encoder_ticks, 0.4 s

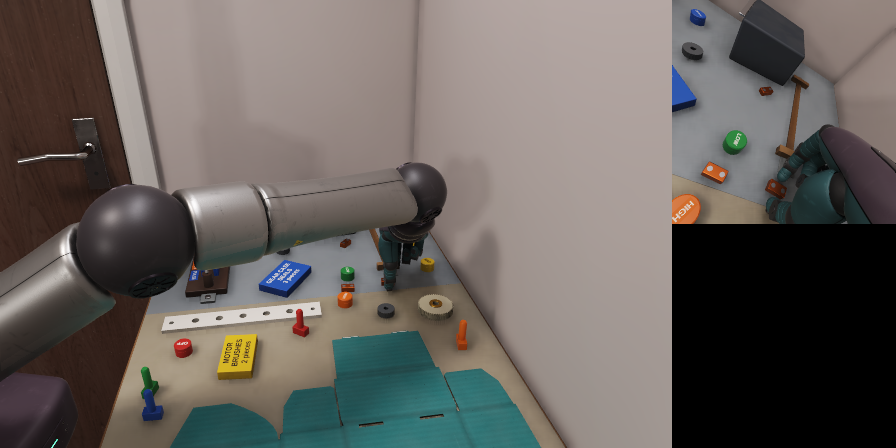R joints -14 60 44 48 -2 63 -61, 556 437 15, -6 1 -100, -13 99 1, 9, tips 15 30 125, 15 64 125, 7 43 74, -10 40 66, -21 39 59. Torso joints 530. Base. Camera 605 -289 483, -16 88 -45, 99 17 -3
1885,2731,2544,2600,2022,2766,1350,9,15,30,125,15,64,125,7,43,74,-10,40,66,-21,39,59,530,0,0,2048

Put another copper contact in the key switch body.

1885,2732,2543,2601,2022,2764,1349,0,15,36,125,16,60,125,6,43,74,-10,40,66,-21,39,60,529,0,0,2048
